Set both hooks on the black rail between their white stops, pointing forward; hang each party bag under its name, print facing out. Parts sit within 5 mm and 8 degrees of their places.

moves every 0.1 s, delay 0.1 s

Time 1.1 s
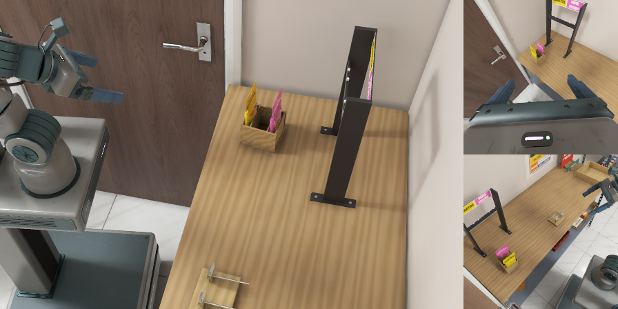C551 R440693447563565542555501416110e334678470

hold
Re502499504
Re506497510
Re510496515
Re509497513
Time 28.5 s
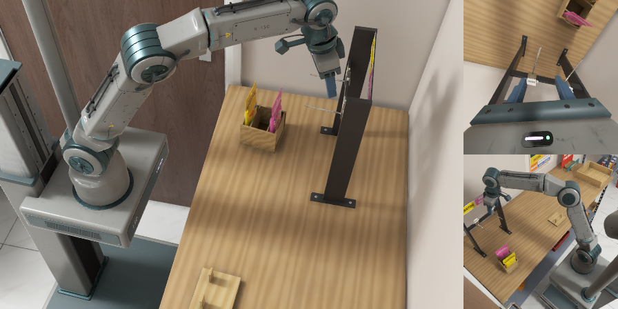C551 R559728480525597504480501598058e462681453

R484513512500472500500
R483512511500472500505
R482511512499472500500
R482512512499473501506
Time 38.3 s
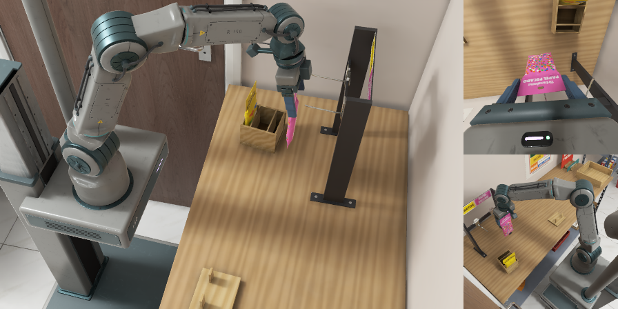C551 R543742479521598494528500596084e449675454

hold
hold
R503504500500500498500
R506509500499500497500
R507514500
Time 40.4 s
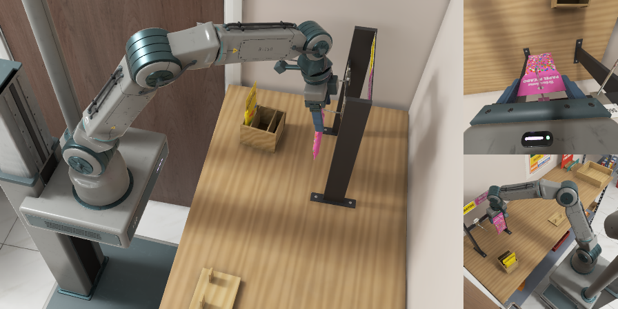C551 R560751476523597493528500596084e465683451

hold
hold
R500500500500500500513
hold
hold
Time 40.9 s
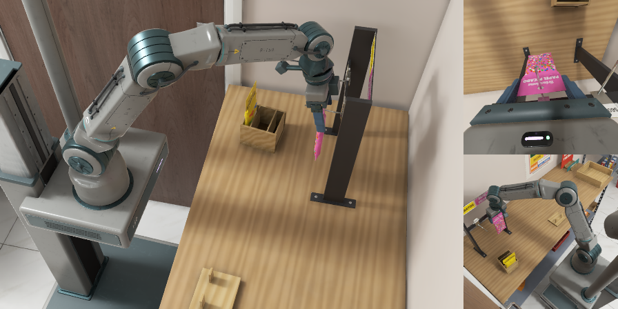C551 R561751476524597493528500596089e465683451

hold
hold
hold
R497490501
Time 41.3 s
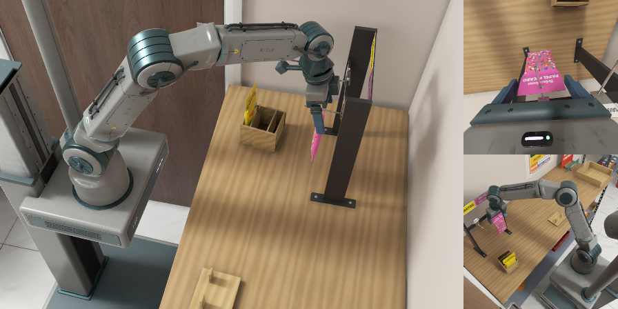C551 R561751476524597493528500596097e465683451

R494480502
R489468504
R486465506500498500500
R485472509500492500500
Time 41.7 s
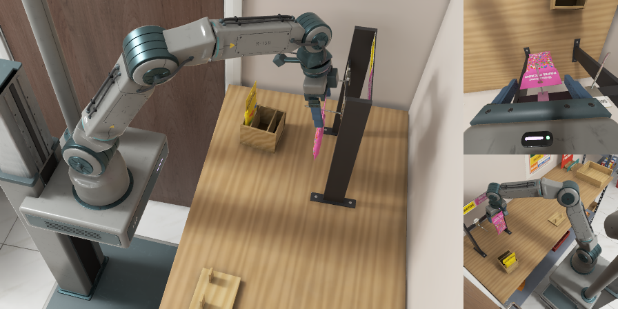C551 R558744477524597493528500596097e462681452

R485483510500485500500
R488492509500478500500
R489496509499474500503
R489499509499473500500e493497492
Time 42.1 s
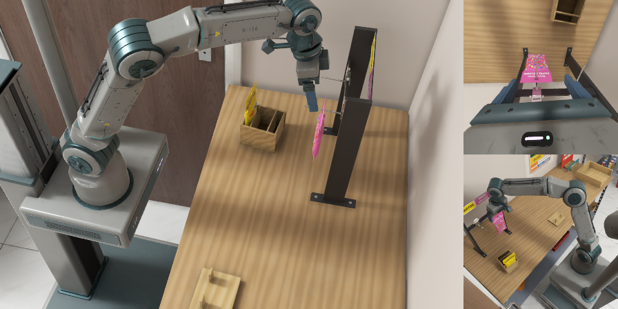C551 R553736481525597498509500600097e456678453

R489501510500473500500
R488503510500473500500
R487504511500473500500
R486504512499473501500
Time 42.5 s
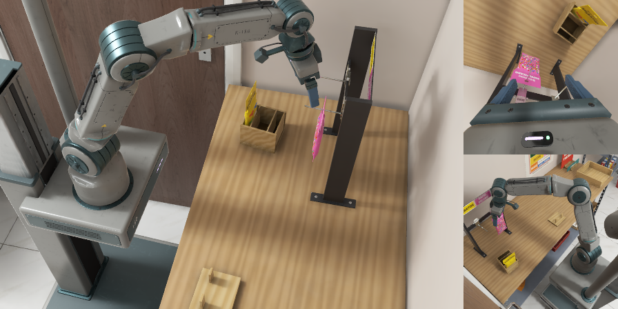C551 R548736485524597507470501595100e452677450

R487505512499472500500
R487506512500472500500
R486506511500473500503
R485506511500473501500
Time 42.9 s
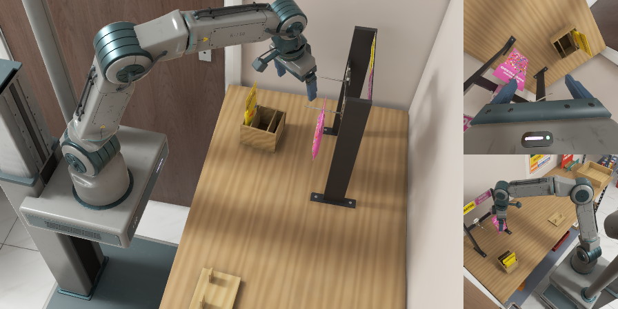C551 R542738490520597514435502576100e451676448

R486506512499473500500
R486506512499473500500e505504490
R485506512500473500500e506505489
R486506510500473501500
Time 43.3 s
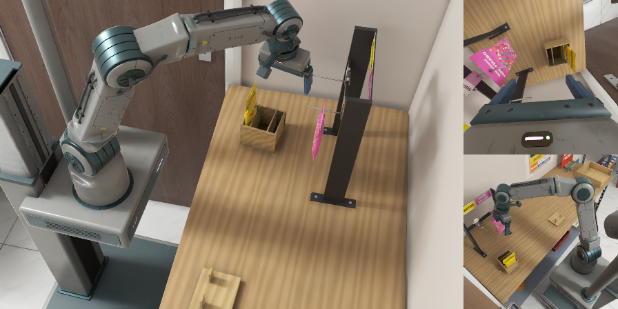C551 R536741495513597519411503545103e451677445

R486506511500472500500
R487507512499472500500
R487507512499473500503
R488507512500473501500
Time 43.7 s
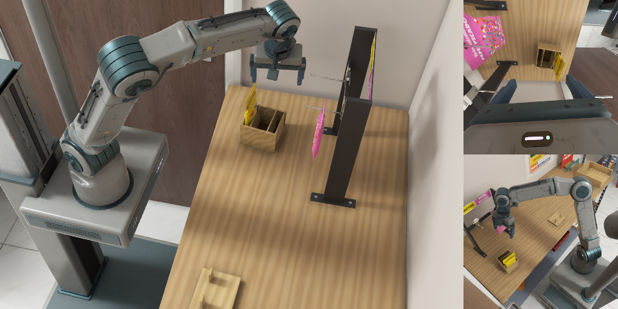C551 R531744500504598522400503506103e454679441

R489508512500473501500
R490508512500473500500
R490509512499473500500
R490509512499473500500
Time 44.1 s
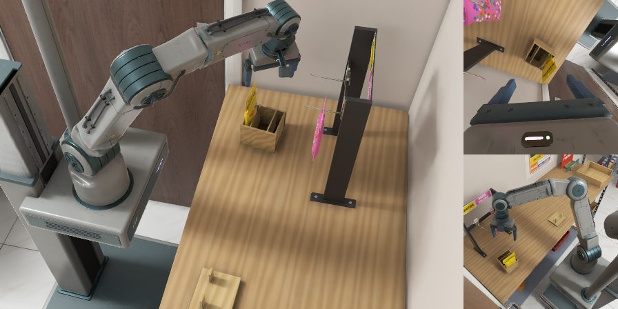C551 R526747505495598521405502467106e460683439

R492509512499473500500
R493510512500472500500
R493510512500472500500
R493510512499473500500
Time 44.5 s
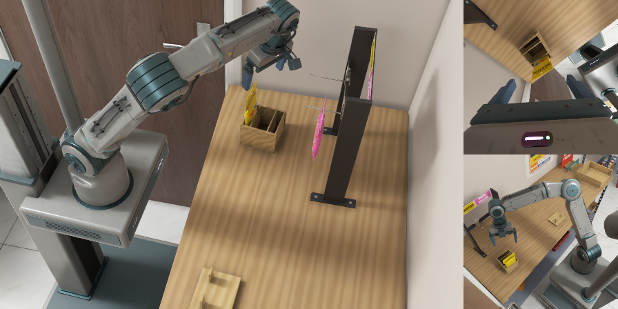C551 R523750510488598516426501433106e468687439

R494511512499474500500
R494514510500477500500e520515503
R495516508500481501500e517513502
R496515505500489500500e510508502
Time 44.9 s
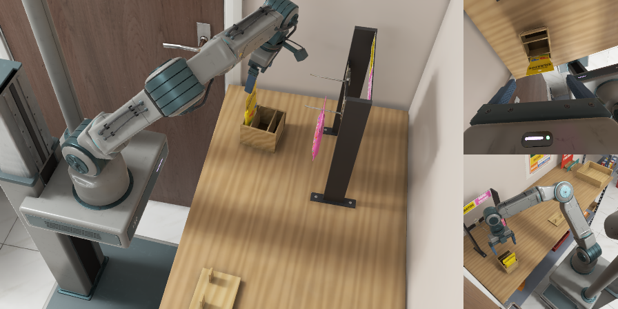C551 R520755514483598509455500410106e476693441

R496513504
R497510502
R499506501
hold
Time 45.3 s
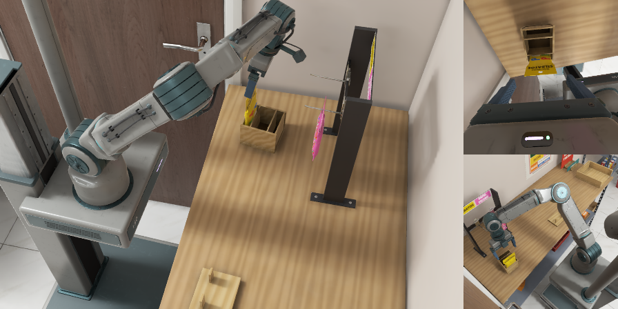C551 R519761516482598507465500406106e479695441

hold
R499500499
hold
R500500500
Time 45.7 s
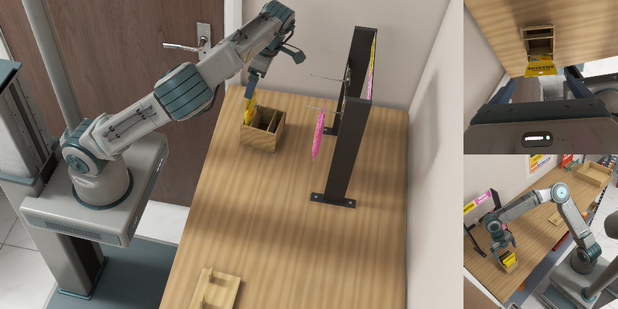C551 R519762516482598507464500407106e479696441

hold
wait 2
R498508500
R497516501
R495525502
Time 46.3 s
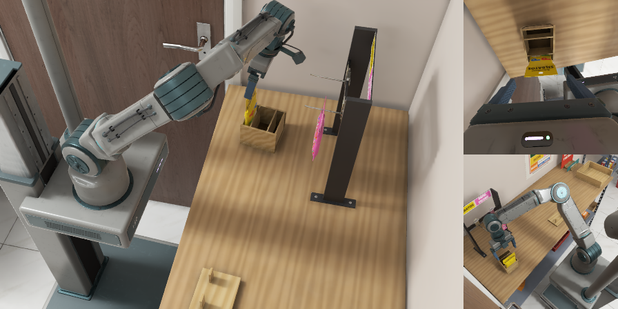C551 R518763516482598507464501407106e479696441

R494529503500500500496
R494527502
R496521501500500500492
R497515501
